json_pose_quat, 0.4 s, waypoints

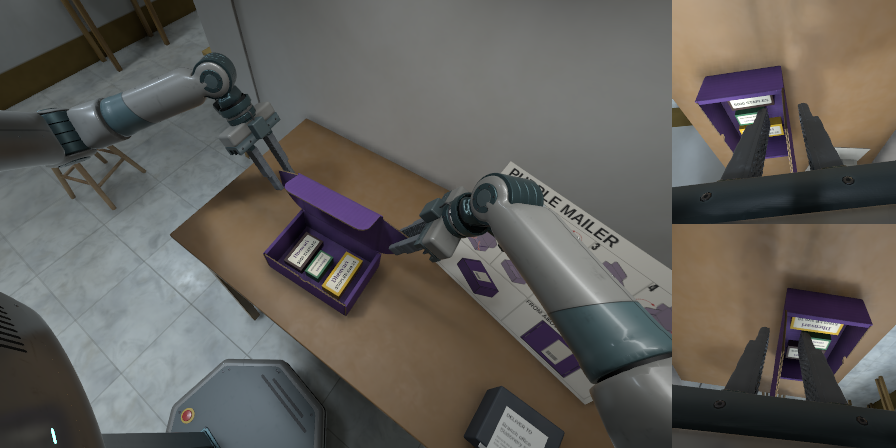R 610 -59 974, -10 46 -88, -98 -21 0, 36. L 543 251 972, 10 -46 -88, 98 22 0, 36. Base. Camera 293 -213 1568, 35 40 -84, 72 -69 -3
{"right": {"position": [0.610, -0.059, 0.974], "rotation": [0.152, -0.755, 0.608, 0.191], "gripper": 0.036}, "left": {"position": [0.543, 0.251, 0.972], "rotation": [0.188, 0.608, 0.757, -0.151], "gripper": 0.036}, "base": [0.000, 0.000, 0.000]}

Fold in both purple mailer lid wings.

{"right": {"rotation": [0.150, -0.756, 0.609, 0.187], "gripper": 0.000}, "left": {"gripper": 0.000}}
